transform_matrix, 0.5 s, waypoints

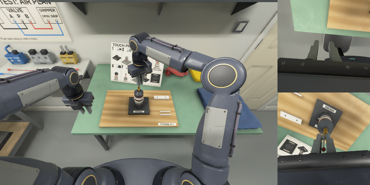R 510 -6 238, 0 0 -100, -49 87 0, 10. L 356 258 191, -1 0 -100, 1 -100 0, 25. Base. Head 0 49. Camera 50 1 683, 66 0 -76, 0 -100 0
right matrix: -0.870 -0.493 -0.002 0.510 -0.493 0.870 -0.003 -0.006 0.004 -0.002 -1.000 0.238; gripper: 0.010
left matrix: 1.000 0.006 -0.005 0.356 0.006 -1.000 0.000 0.258 -0.005 0.000 -1.000 0.191; gripper: 0.025
base: 0.000 0.000 0.000
head: -0.001 0.854

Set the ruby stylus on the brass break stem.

right matrix: -0.851 -0.526 -0.003 0.508 -0.526 0.851 -0.001 0.001 0.003 0.001 -1.000 0.229; gripper: 0.000
left matrix: 1.000 0.006 0.000 0.356 0.006 -1.000 0.004 0.258 0.000 -0.004 -1.000 0.190
head: 0.001 0.855
